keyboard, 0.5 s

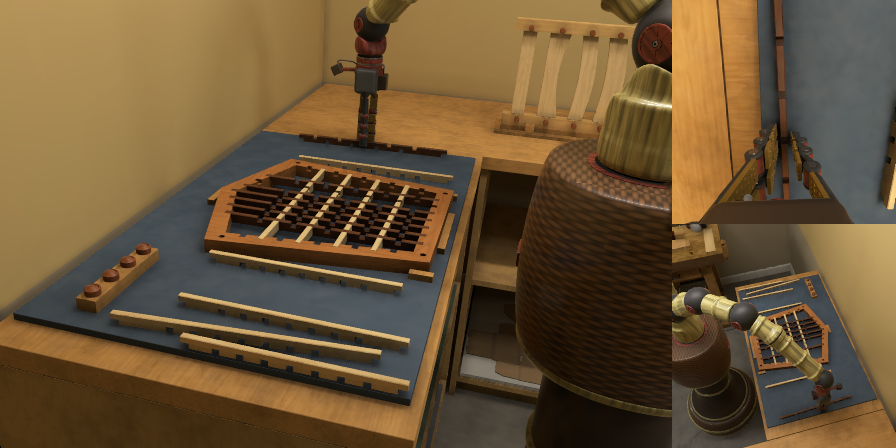R 94 498 1584, 0 100 0, -23 0 -97, 19. Base. Camera 537, 2 42 91, 100 -4 0

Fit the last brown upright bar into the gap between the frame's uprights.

> x19
